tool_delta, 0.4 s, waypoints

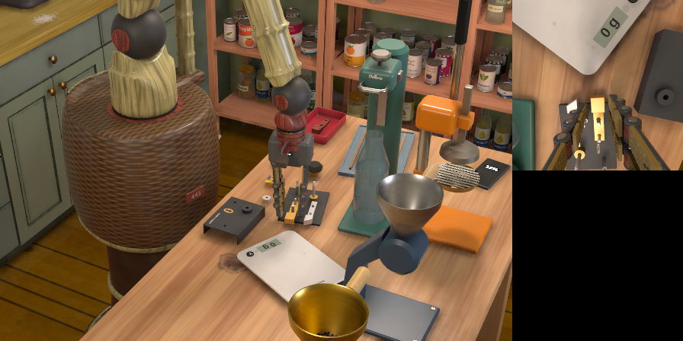R 70 1069 1546, 1 100 -1, -97 1 24, 33. Camera 1116, 0 53 85, 100 1 0

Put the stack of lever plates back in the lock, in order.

R481510463500499500510
